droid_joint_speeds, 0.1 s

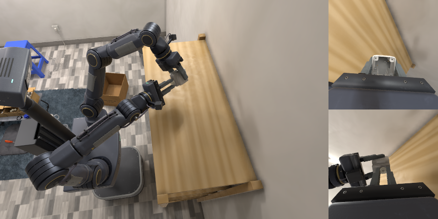R joints 99 -14 134 92 -5 9 -126, 508 73 1434, 80 58 -16, 22 -53 -82, 17. L joints -15 24 20 43 -23 86 67, 559 115 1427, 52 -30 -80, 54 -60 58, 51. Torso joints 585. Camera 421 -388 2034, 6 49 -87, 99 -13 0

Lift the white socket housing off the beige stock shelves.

[-0.25, -0.08, -0.36, 0.02, 0.94, -0.04, 1.37, 1.00, 0.00, 0.00, 0.00, 0.00, 0.00, 0.00, 0.00, 0.62, 0.000]
